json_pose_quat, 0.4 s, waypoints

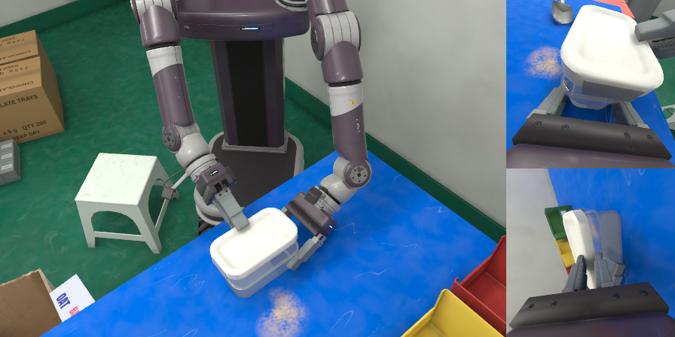R 650 113 99, 64 62 -46, -33 -32 -89, 19. L 654 195 23, 61 -62 -50, -71 -70 -1, 77. Camera 1152 262 820, -67 -14 -73, -14 99 -6
{"right": {"position": [0.650, 0.113, 0.099], "rotation": [0.479, -0.788, 0.330, -0.203], "gripper": 0.019}, "left": {"position": [0.654, 0.195, 0.023], "rotation": [0.191, 0.797, -0.336, 0.463], "gripper": 0.077}}

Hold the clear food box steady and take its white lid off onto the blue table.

{"right": {"position": [0.626, 0.113, 0.105], "rotation": [0.475, -0.792, 0.329, -0.199], "gripper": 0.000}, "left": {"position": [0.649, 0.201, 0.025], "rotation": [0.190, 0.799, -0.333, 0.464], "gripper": 0.094}}
